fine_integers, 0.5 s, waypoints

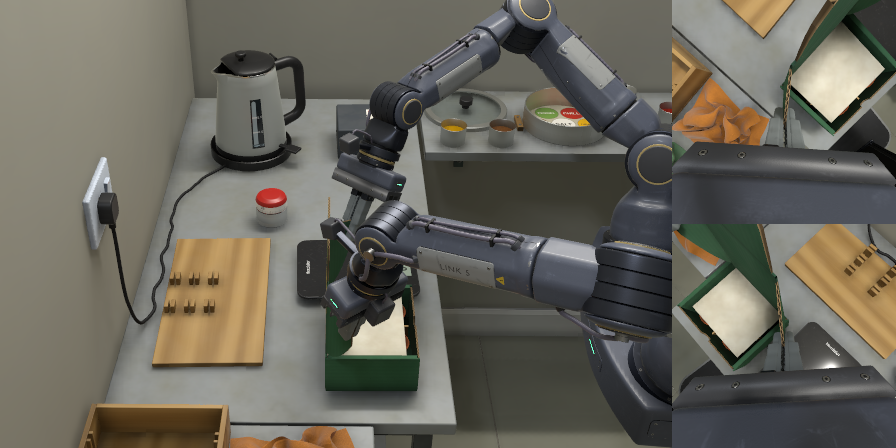R 587 -37 159, 30 44 -85, 84 -55 1, 2. L 567 202 160, 23 -23 -95, -73 -69 -1, 2. Base. Camera 498 1170 1046, 7 -81 -58, -100 -10 1
58745,-3672,15921,-24590,-13343,-7173,203,56672,20202,16024,27433,-11851,4644,202,0,0,0

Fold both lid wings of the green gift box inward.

57208,-2200,15923,-27320,-8840,-8011,0,55489,18602,16014,29616,-6839,5124,0,0,26,-9
